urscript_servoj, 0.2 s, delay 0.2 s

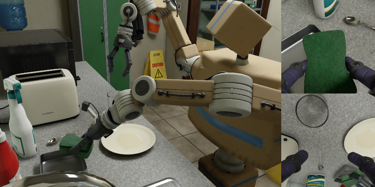R joints -5 147 37 107 -62 50 42, 378 -308 213, 27 11 -96, -36 93 0, 59, tips 0 -38 146, 0 38 147. L joints 115 -7 -118 58 -33 9 -140, 606 -79 72, 54 -49 -69, -67 -74 1, 39, tips 0 28 146, 0 -27 147. Torso joints 404. Camera 719 584 531, -41 -82 -40, -90 44 1
servoj([-0.0841, 2.5583, 0.6479, 1.8601, -1.0858, 0.8646, 0.7259]) # right
rq_move(135) # right
set_thumb([0.000, -0.038, 0.146]) # right
set_index([0.000, 0.038, 0.147]) # right
servoj([2.0143, -0.1255, -2.0514, 1.0206, -0.5733, 0.1624, -2.4452]) # left
rq_move(177) # left
set_thumb([0.000, 0.028, 0.146]) # left
set_index([0.000, -0.027, 0.147]) # left
set_torso([0.404])

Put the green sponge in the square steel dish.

servoj([-0.0830, 2.5575, 0.6481, 1.8611, -1.0862, 0.8655, 0.7260]) # right
rq_move(134) # right
set_thumb([0.000, -0.039, 0.146]) # right
servoj([1.9288, -0.1928, -2.1222, 0.7287, -0.5047, 0.2869, -2.5240]) # left
rq_move(207) # left
set_thumb([0.000, 0.024, 0.145]) # left
set_index([0.000, -0.018, 0.145]) # left
